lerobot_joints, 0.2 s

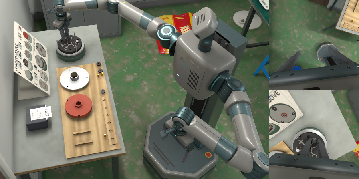R joints 71 85 -71 59 -91 89 -140, 428 -843 98, 0 0 -100, -92 -40 0, 26. L joints 105 55 -78 122 -70 106 -110, 470 282 294, 0 0 -100, 0 -100 0, 128. Torso joints 680. Base. Camera 1064 694 1608, -39 -48 -79, -80 60 3
{"right_j1.pos": 70.7, "right_j2.pos": 85.0, "right_j3.pos": -70.6, "right_j4.pos": 58.8, "right_j5.pos": -91.4, "right_j6.pos": 89.2, "right_j7.pos": -140.2, "right_grip.pos": 21, "left_j1.pos": 104.6, "left_j2.pos": 55.4, "left_j3.pos": -77.6, "left_j4.pos": 121.8, "left_j5.pos": -69.5, "left_j6.pos": 105.9, "left_j7.pos": -109.8, "left_grip.pos": 100, "t1.pos": 680.4, "forward.pos": 0.0, "left.pos": 0.0, "turn_left.pos": 0.0}

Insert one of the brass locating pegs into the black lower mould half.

{"right_j1.pos": 71.9, "right_j2.pos": 85.1, "right_j3.pos": -69.8, "right_j4.pos": 59.1, "right_j5.pos": -92.3, "right_j6.pos": 90.9, "right_j7.pos": -140.0, "right_grip.pos": 21, "left_j1.pos": 104.6, "left_j2.pos": 55.5, "left_j3.pos": -77.6, "left_j4.pos": 121.8, "left_j5.pos": -69.5, "left_j6.pos": 105.9, "left_j7.pos": -109.8, "left_grip.pos": 100, "t1.pos": 680.5, "forward.pos": 0.0, "left.pos": 0.0, "turn_left.pos": 0.0}
